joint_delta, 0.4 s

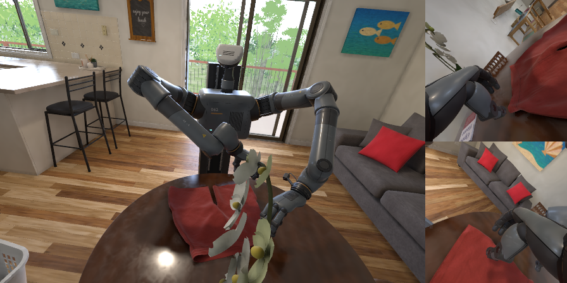R joints 113 60 -118 115 -27 29 115, 410 39 858, 0 5 -100, -8 100 5, 40, tips 17 18 123, 26 75 124, 6 76 124, -15 77 121. L joints 113 52 -132 84 -138 -26 -118, 643 69 821, 30 -30 -91, -35 85 -39, 42, tips 17 -18 124, 26 -76 124, 6 -76 125, -15 -76 121. Torso joints 493. Camera 1040 -213 1327, -88 15 -45, 12 99 9

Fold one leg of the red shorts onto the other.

R507443491516487452528501t500499500i500500501m500499500r500499500 L546406432461446473586496t500499500i500502500m500501500r500502500
